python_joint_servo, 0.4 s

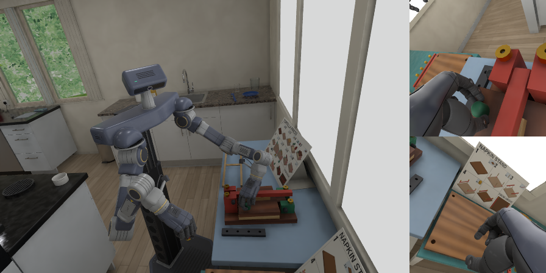R joints 73 45 -41 115 55 -105 -6, 415 -360 242, 0 0 -100, 99 17 0, 18, tips 15 24 125, 16 69 125, 7 44 74, -10 40 66, -22 39 59. L joints 12 54 -52 60 76 -88 -73, 508 5 94, 0 0 -100, 29 96 0, 24, tips 16 -30 125, 24 -68 125, 6 -69 125, -10 -40 65, -22 -39 59. Torso joints 658. Base. Camera 820 -789 887, -48 76 -43, 87 47 -13
right.servo_j([1.275, 0.791, -0.713, 2.011, 0.956, -1.833, -0.111])
right.gripper.move(0.018)
right.move_thumb(0.015, 0.024, 0.125)
right.move_index(0.016, 0.069, 0.125)
right.move_middle(0.007, 0.044, 0.074)
right.move_ring(-0.010, 0.040, 0.066)
right.move_little(-0.022, 0.039, 0.059)
left.servo_j([0.210, 0.949, -0.904, 1.053, 1.320, -1.539, -1.281])
left.gripper.move(0.024)
left.move_thumb(0.016, -0.030, 0.125)
left.move_index(0.024, -0.068, 0.125)
left.move_middle(0.006, -0.069, 0.125)
left.move_ring(-0.010, -0.040, 0.065)
left.move_little(-0.022, -0.039, 0.059)
torso.move(0.658)
base.move(0.000, 0.000, 0.000)

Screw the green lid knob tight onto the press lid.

right.servo_j([1.274, 0.792, -0.714, 2.010, 0.954, -1.832, -0.111])
right.move_thumb(0.015, 0.023, 0.125)
right.move_little(-0.021, 0.039, 0.059)
left.servo_j([0.353, 0.671, -0.935, 1.531, 0.738, -1.298, -0.283])
left.gripper.move(0.021)
left.move_thumb(0.016, -0.033, 0.124)
left.move_little(-0.021, -0.039, 0.059)
